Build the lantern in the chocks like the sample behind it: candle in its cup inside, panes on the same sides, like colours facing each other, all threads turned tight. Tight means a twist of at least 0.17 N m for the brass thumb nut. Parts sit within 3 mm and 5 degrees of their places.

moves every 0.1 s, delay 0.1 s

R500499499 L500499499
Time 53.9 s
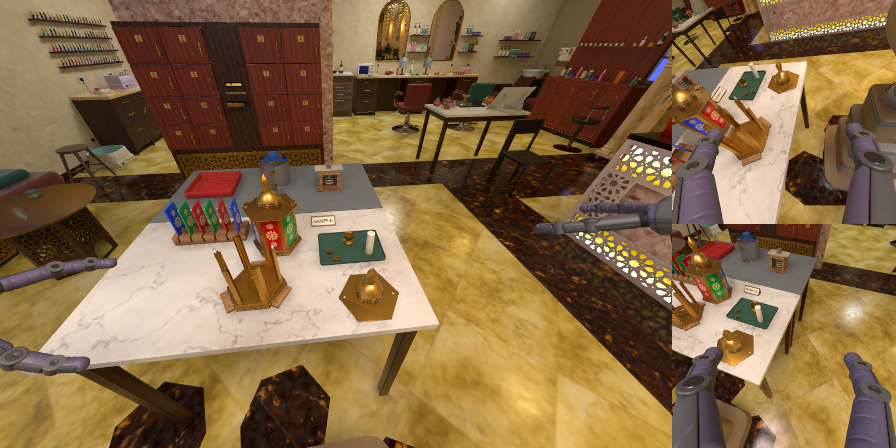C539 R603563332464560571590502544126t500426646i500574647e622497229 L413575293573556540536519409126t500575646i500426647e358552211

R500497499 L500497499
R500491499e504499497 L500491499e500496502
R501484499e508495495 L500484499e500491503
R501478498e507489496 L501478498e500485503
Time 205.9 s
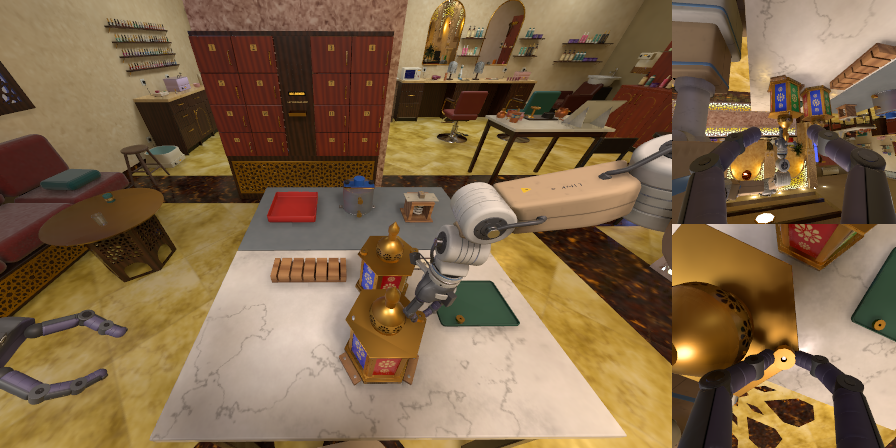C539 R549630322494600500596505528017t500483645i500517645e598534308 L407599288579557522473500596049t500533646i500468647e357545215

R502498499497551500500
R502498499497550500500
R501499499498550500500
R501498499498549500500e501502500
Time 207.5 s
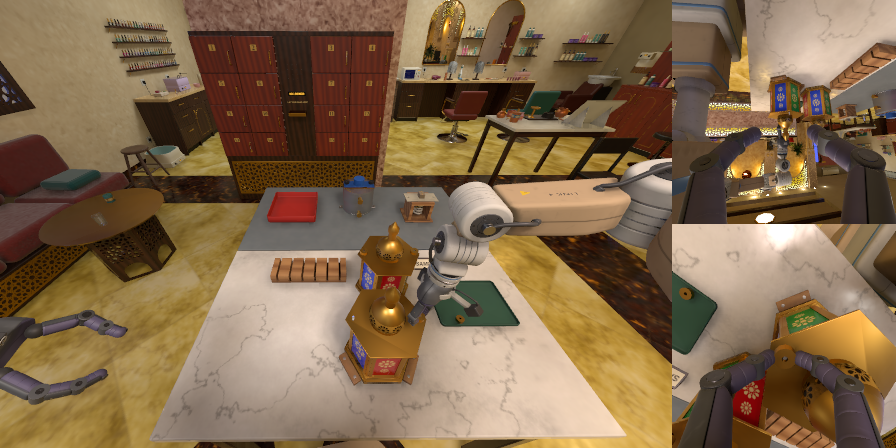C539 R549630322495600500420496440017t500484645i500517646e600541308 L407599288579557522473500596049t500533646i500468647e357545215

hold
R500499498500498500500t500518492i500473487
R500498498500495500500t500506498i500490497
R500496498500486500500t500499500i500501500
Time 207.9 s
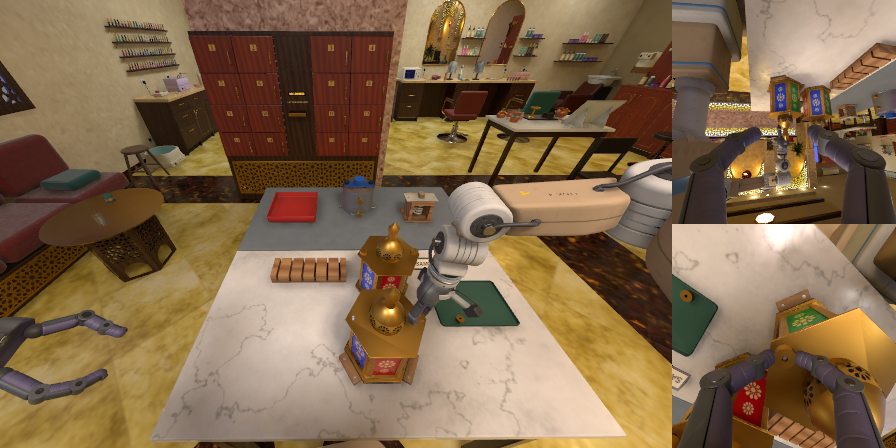C539 R549630322496600501420497440017t500484645i500517646e600541308 L407599288579557522473500596049t500533646i500468647e357545215

R500494498501476501500t500497500i500503500e497486500
R501491498502463501500t500498499i500504499e497481499
R501489499503452500500t500499499e498485499
R501492499503450500500t500499500i500501500e498492499
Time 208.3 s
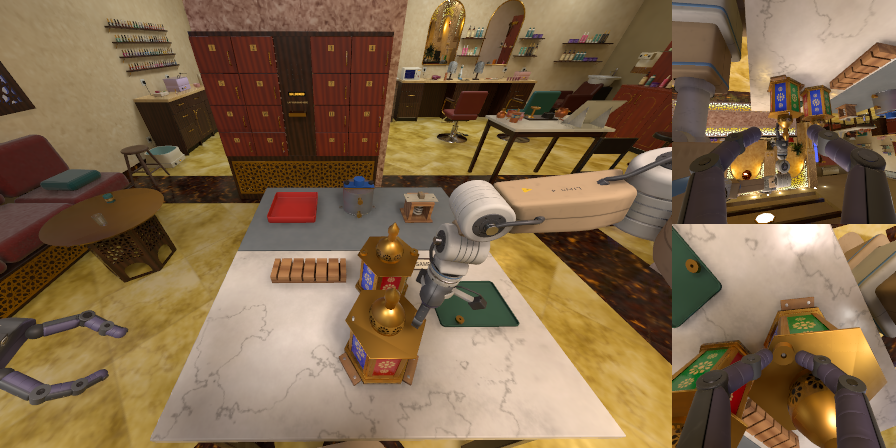C539 R549628322495600501447498415023t500480646i500520646e600536308 L407599287579557522473500596049t500533646i500468647e357545215

R501495499502448500500t500498501i500501501e498494500
R502498499502448500500t500498501i500501501e498495500
R502499500503448500500
R501500499503448500500t500499500
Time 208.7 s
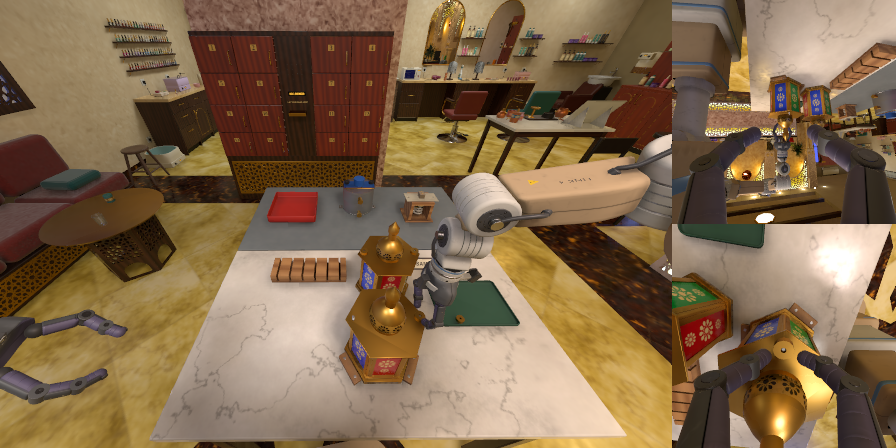C539 R549626322495600500522501402027t500478646i500522646e599532307 L407598288579557522473500596049t500533646i500468647e357545215

R501499499503448500500t500499500
R502499499503447500500
R501499499503448500500
R501499499503448500500
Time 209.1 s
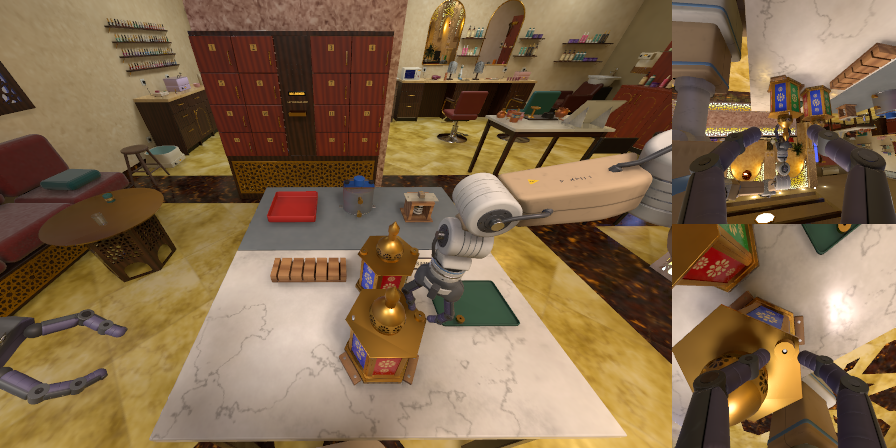C539 R549626322495600500585505447029t500477646i500522646e599531307 L407598288579557522473500596049t500533646i500468647e357545215

R501499499503448500500i500501500
R501502499503448501500
R501506499504448501500
R502507499506455502500e502500499
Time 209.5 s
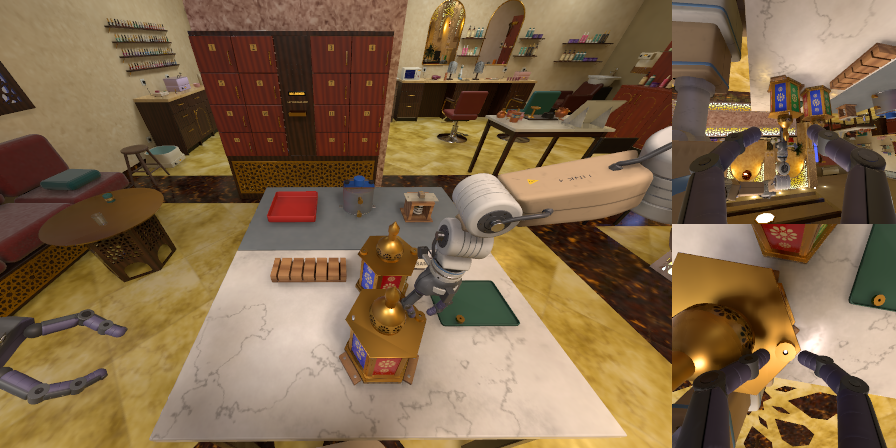C539 R549626322494600500597506524029t500477646i500523646e598530307 L407598288579557522473500596049t500533646i500468647e357545215

R502506498506463502500
R502504498504474502500
R502502499502485502500
R501500499501493502500
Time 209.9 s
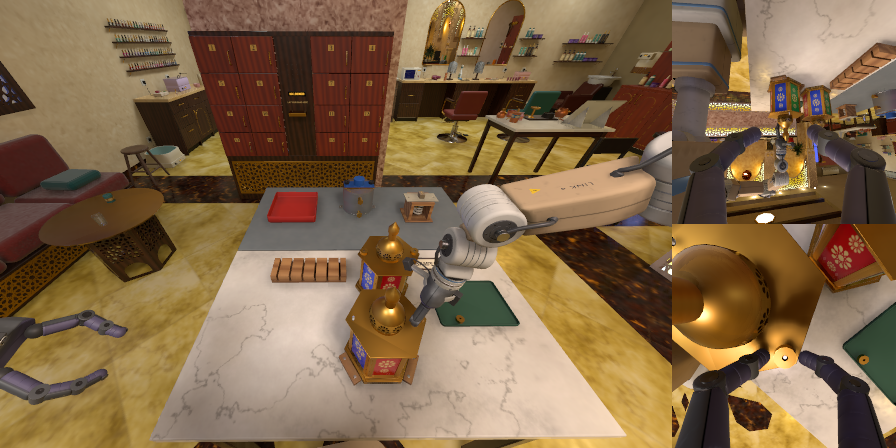C539 R549630322491600503569504572030t500477646i500523647e600531307 L407599288579557522473500596049t500533646i500468647e357545215

R501499499501498501500
hold
hold
R502499499501497500500t500505500i500495500
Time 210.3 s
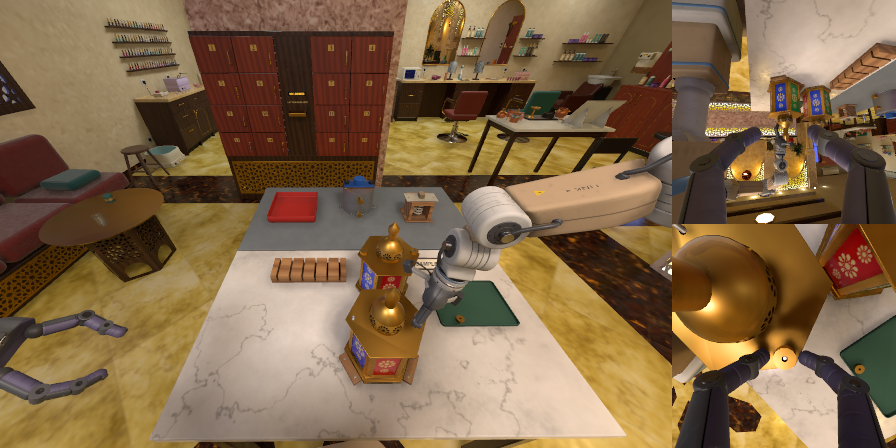C539 R549630322489599504564504577030t500477646i500523647e601531306 L407599288579557522473500596049t500533646i500468647e357545215

R503500500501494500500
Rt500505500i500495500
Rt500500499i500495500
R501499499500501500500t500506498i500493498
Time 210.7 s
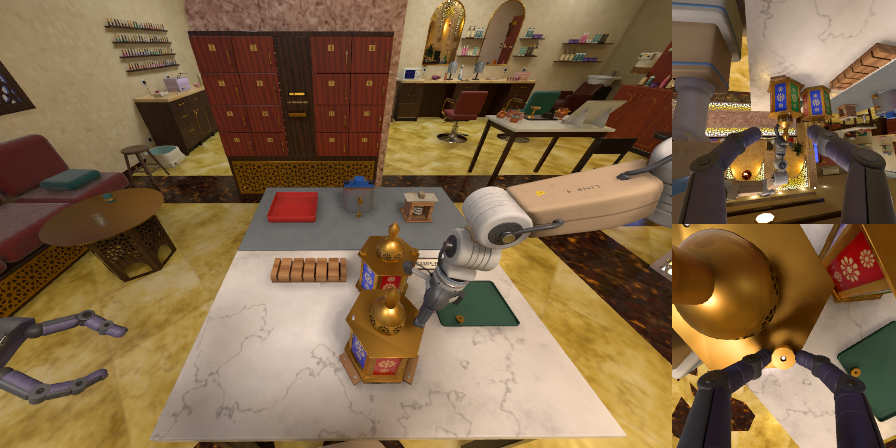C539 R550630322489599504560503580023t500480646i500519647e602532306 L407599288579557522473500596049t500533646i500468647e357545215

R501499499500503500500t500516494i500479491
R501499499499509499500t500525489i500468483
R501499499498517498500t500526488i500466481
R501498500495530498500i500465481
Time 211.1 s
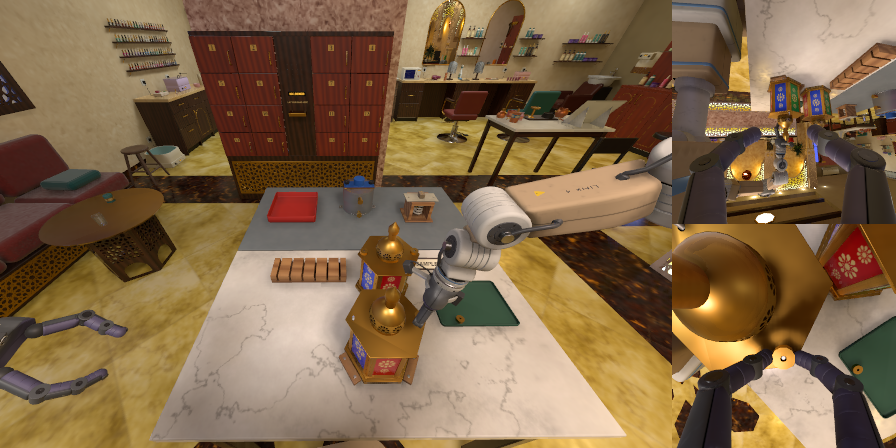C539 R550630322490599504565503576019t500482646i500517646e601532306 L407599288579557522473500596049t500533646i500468647e357545215

R501498500494541498500t500525488i500466481
R501499500494547498500
R501498500496549499500i500467482e496501502
R501498499497550500500
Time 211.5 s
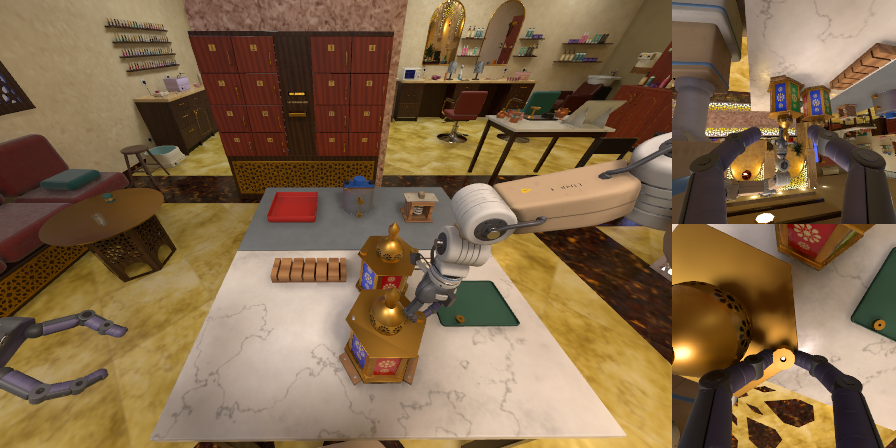C539 R550630322495600500596505528017t500482646i500516646e598533308 L407599288579557522473500596049t500533646i500468647e357545215

R501499499497550500500
R501499499497551500500
R502498499498551500500
R501499499498550500500
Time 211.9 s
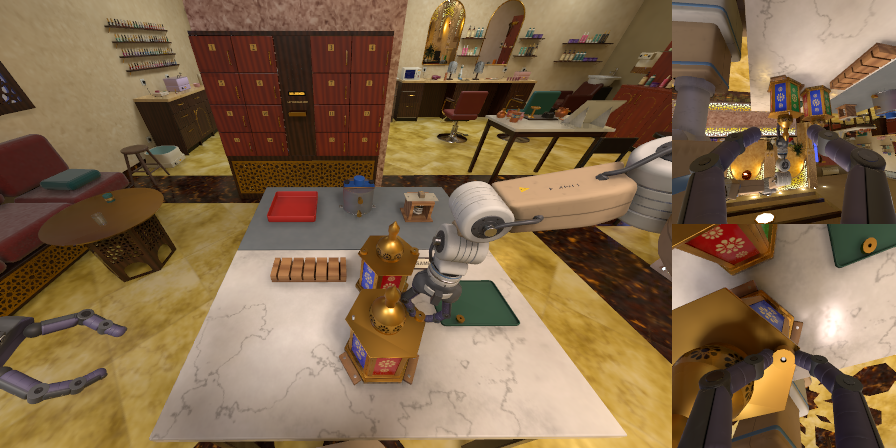C539 R549630322495600500589504454017t500483646i500516646e598534308 L407598288579557522473500596049t500533646i500468647e357545215

R501499499497549500500t500524489i500468483e499503501
R502498499497551500500
R501499499498550500500
R501499499498551500500
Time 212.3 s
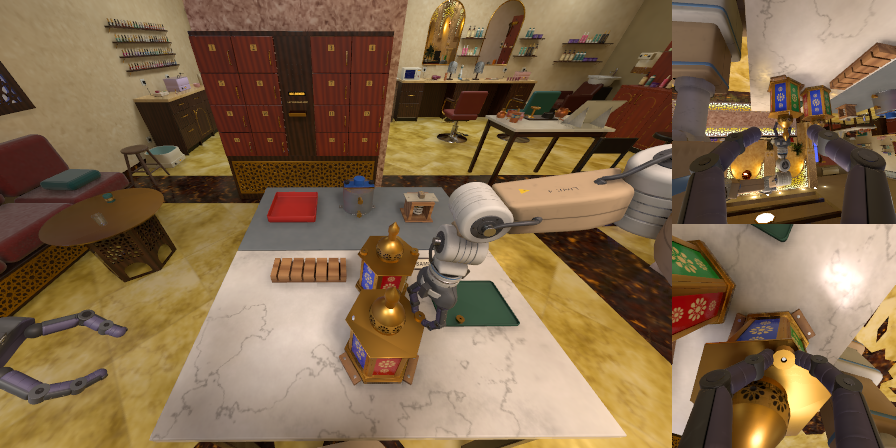C539 R550630322495600500533501406016t500483645i500516646e599537308 L407599288579557522473500596049t500533646i500468647e357545215

R501499499497551500500t500522489i500469483
R501499499497550500500t500521490i500469484e500501501
R501499499498549500500
R501499499498543500500
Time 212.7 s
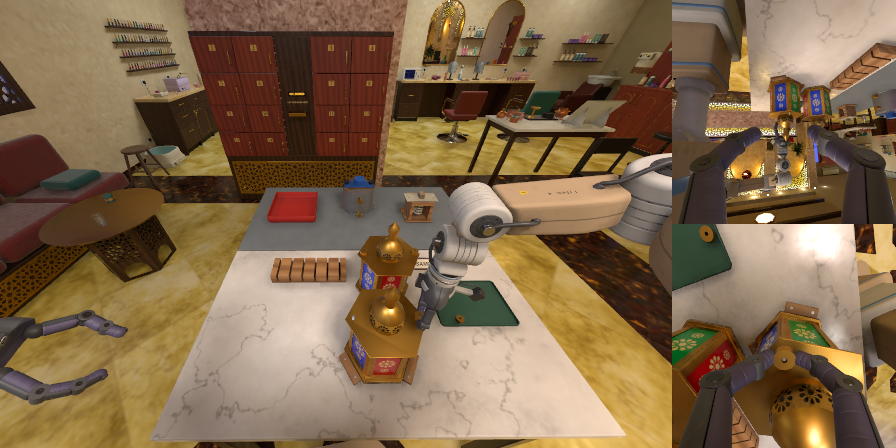C539 R550631322495600500458498409016t500484645i500517646e600539308 L407599288579557522473500596049t500533646i500468647e357545215

R501499499498533501500
R501499500499520501500
hold
hold
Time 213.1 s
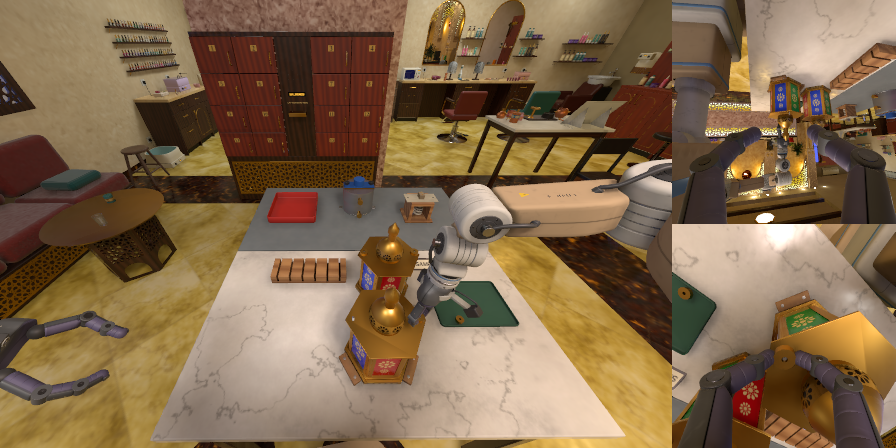C539 R549631322495600500420496440017t500484645i500517646e600541308 L407599288579557522473500596049t500533646i500468647e357546215

R501499499500499500500t500515494i500476489
R501498498500496500500t500505498i500491497
R501496498501487500500t500499500i500501500
R501494498501476500500t500497500i500503500
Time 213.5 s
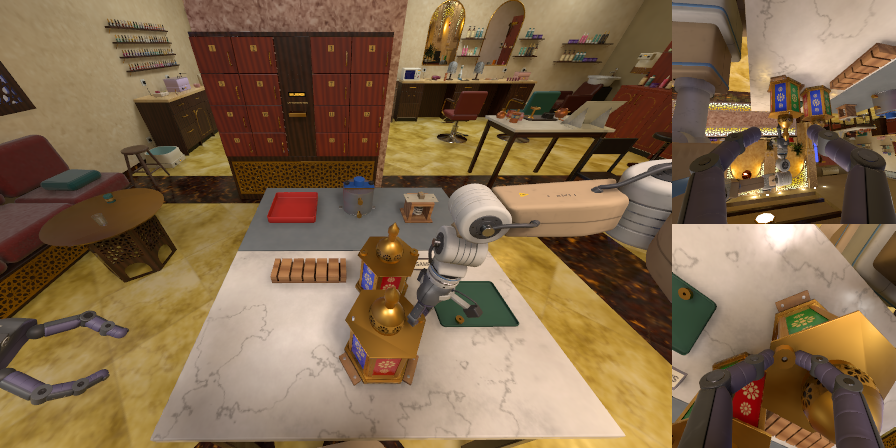C539 R549631322495600500422496438017t500483645i500517646e600541308 L407599288579557522473500596049t500533646i500468647e357545215

R501491499502464500500t500496500i500504500
R501490499503456500500e500488499
R501492499502451500500
R501495499502450500500t500499500i500502500
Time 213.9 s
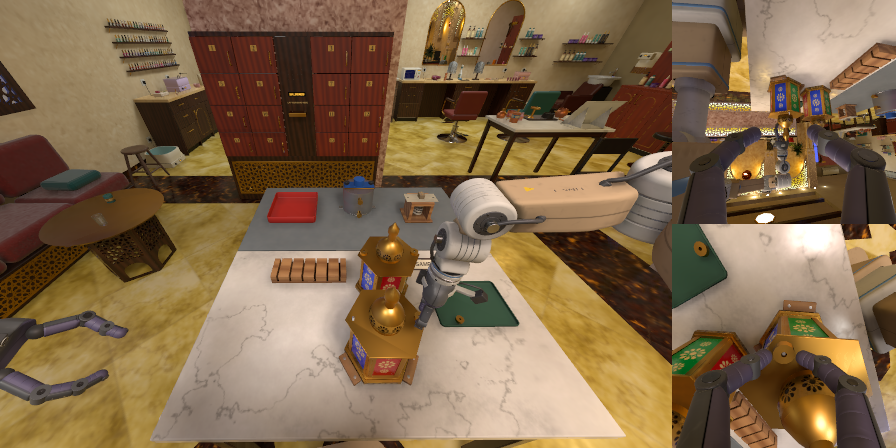C539 R549627322495600500462498407026t500479646i500521647e600537307 L407599287579557522473500596049t500533646i500468647e357545215

R501497499503449500500t500499500
R501499499503451500500
R501499499502450500500t500499500e497494501
R501499499502450500500
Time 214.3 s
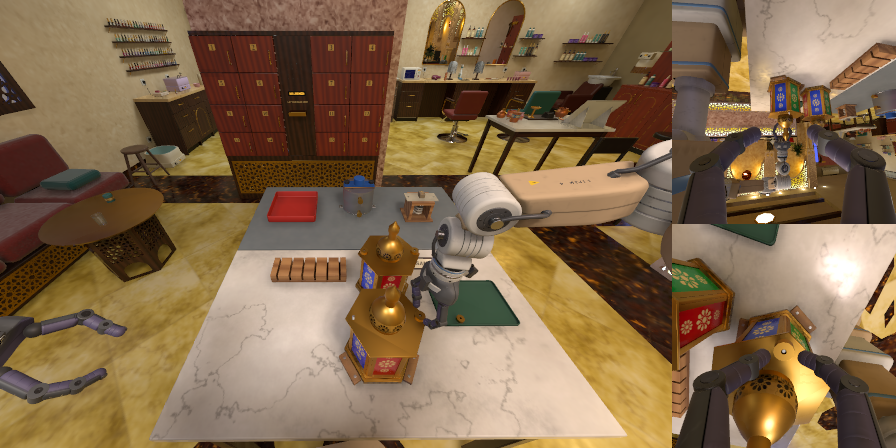C539 R549626322495600500536502407029t500477646i500523647e600535307 L407598288579557522473500596049t500533646i500468647e357545215

R501499499503451500500
R501499499503450501500
R502499499503449500500
R502499499503449500500e498492500
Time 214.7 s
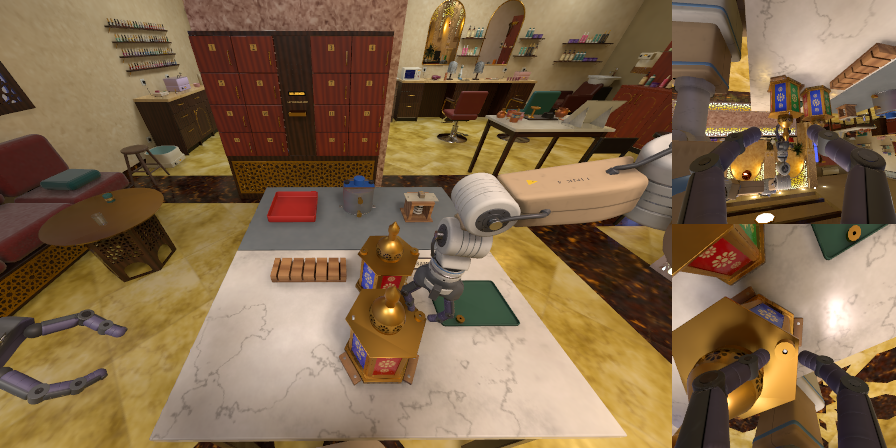C539 R549626322495600500590505457029t500477646i500523647e599533307 L407598288579557522473500596049t500533646i500468647e357545215

R501499499503451500500
R501500499504450500500
R501503498505451502500
R502505498507451503500
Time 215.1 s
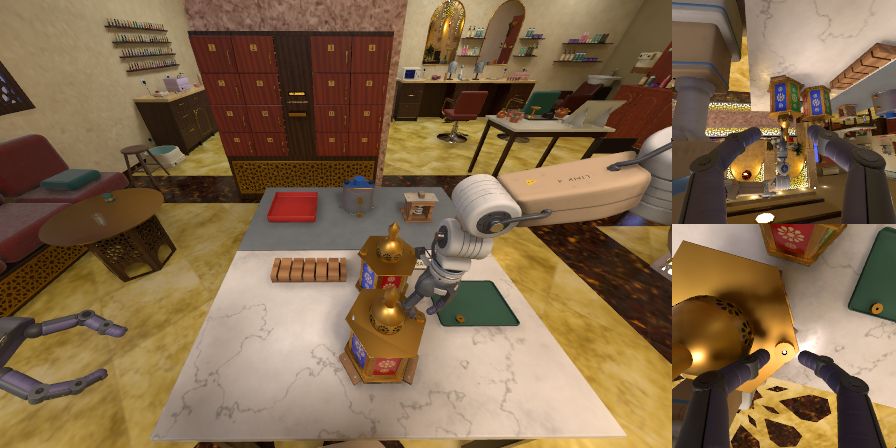C539 R549626322495600501595504532029t500477646i500523647e598530307 L407599288579557522473500596049t500533646i500468647e357545215

R503507498507455504500
R503507499506462505500
R502504499504473504500e510501495
R501502499503484502500
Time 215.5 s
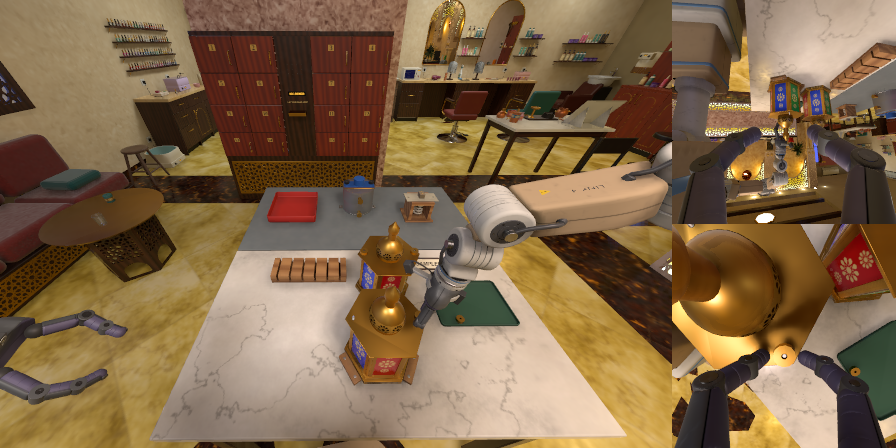C539 R550629322487599505554503584029t500477646i500523647e604533305 L407598288579557522473500596049t500533646i500468647e357545215

R500500499501493501500
hold
hold
R502499500t500504500i500495500
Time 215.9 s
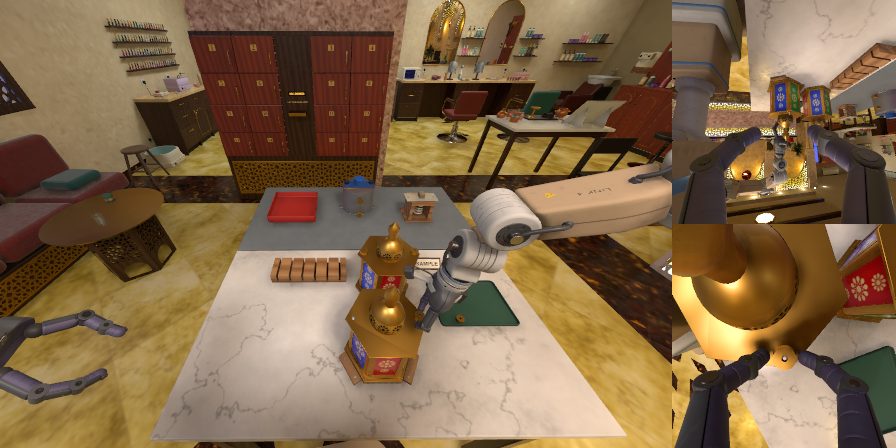C539 R549630322485599505541502591029t500477646i500523647e605532304 L407598288579557522473500596049t500533646i500468647e357545215

R502499500500501501500
Rt500504500i500495500
Rt500501500i500499500
R501499499500501500500t500509497i500486495
